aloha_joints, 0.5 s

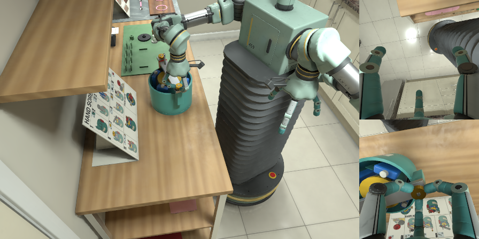R joints 80 20 -67 107 -152 145 174, 452 -61 1053, 0 0 -100, 85 53 0, 24, tips 0 -21 132, 17 9 131, -17 9 131. L joints 101 73 -58 133 -127 162 -93, 276 347 1188, 0 0 -100, 1 -100 0, 142, tips 0 82 147, 71 -41 147, -71 -41 147. Torso joints 417. Base. Camera 821 672 1780, -30 -59 -75, -88 47 -3
[1.770, 1.278, -1.009, 2.317, -2.224, 2.823, -1.615, 1.00, 0.000, 0.082, 0.147, 0.071, -0.041, 0.147, -0.071, -0.041, 0.147, 1.397, 0.355, -1.168, 1.861, -2.645, 2.527, 3.039, 0.17, 0.000, -0.021, 0.132, 0.017, 0.009, 0.131, -0.017, 0.009, 0.131, 0.417, 0.000, 0.000, 0.000]

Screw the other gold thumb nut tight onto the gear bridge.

[1.771, 1.279, -1.010, 2.318, -2.225, 2.823, -1.616, 1.00, 0.000, 0.082, 0.147, 0.071, -0.041, 0.147, -0.071, -0.041, 0.147, 1.501, 0.391, -1.308, 1.862, -2.405, 2.288, 2.278, 0.21, 0.000, -0.024, 0.132, 0.019, 0.011, 0.132, -0.019, 0.010, 0.132, 0.417, 0.000, 0.000, 0.000]
